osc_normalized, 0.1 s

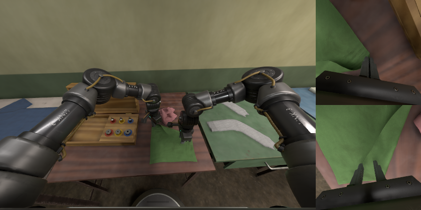R 440 -147 25, -1 0 -100, 100 6 -1, 29. L 552 27 15, -2 -2 -100, 77 64 -2, 2. Base. Head 0 45. Camera 132 0 629, 71 0 -71, 0 -100 0

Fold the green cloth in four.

[0.003, -0.001, -0.024, 0.000, 0.000, 0.000, 0.47, 0.002, 0.000, 0.004, 0.000, 0.000, 0.000, 1.00, 0.000, 0.000, 0.000, 0.000, 0.000]
